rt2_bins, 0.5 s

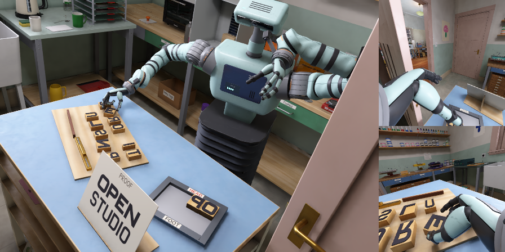R 344 -498 41, 74 29 -61, 37 -93 1, 34, tips 13 7 104, 12 71 106, 6 36 62. L 459 120 412, 52 -51 -69, -76 -64 -10, 81, tips 13 10 103, 18 -89 104, 3 -89 105. Base. Camera 1278 262 771, -78 -31 -55, -45 88 15

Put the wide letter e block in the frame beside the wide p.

0 130 129 118 129 129 128 186 128 133 128 128 123 128 128 128 128 128 128 128 128 128 128 0 128 128 128 128 128 128 128 128 128 128 128 128
